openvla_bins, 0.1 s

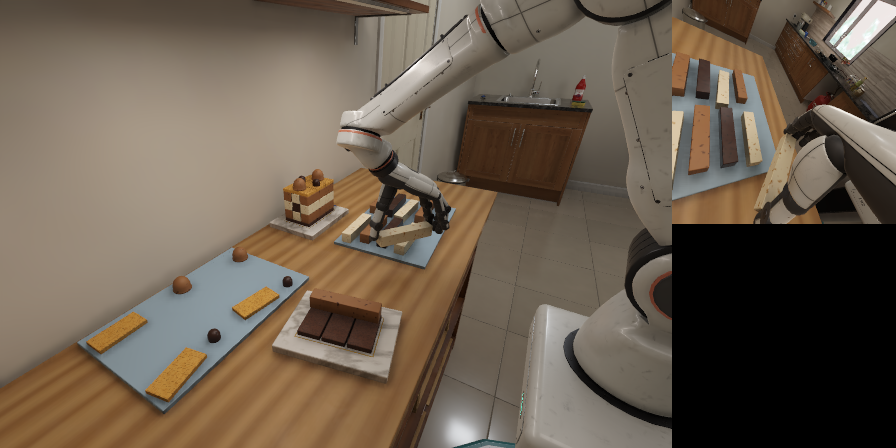R 175 9 828, 3 87 49, 94 -20 29, 136, tips 21 -20 173, 30 146 178, 6 144 178, -17 139 172, -39 138 151. Base. Camera 509, -1 -88 -47

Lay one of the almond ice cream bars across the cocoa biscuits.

117 135 113 128 139 132 240 128 128 128 128 128 128 128 128 128 128 128 128 128 128 128 128 128 128
